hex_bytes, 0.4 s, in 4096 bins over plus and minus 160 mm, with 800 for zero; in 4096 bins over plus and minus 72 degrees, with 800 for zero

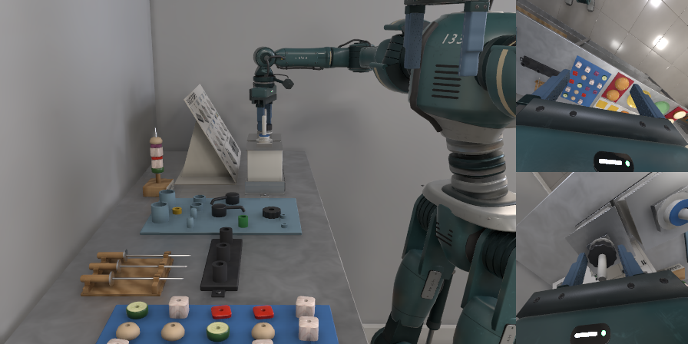R 20 299 1602, 0 100 0, -33 0 -95, 56. L 234 47 684, 0 100 0, 28 0 -96, 110. Base. Camera 1341, 0 27 96, 100 0 0

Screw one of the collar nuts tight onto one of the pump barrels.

7FE8048038007FF7277D7800800800800800800000800800800
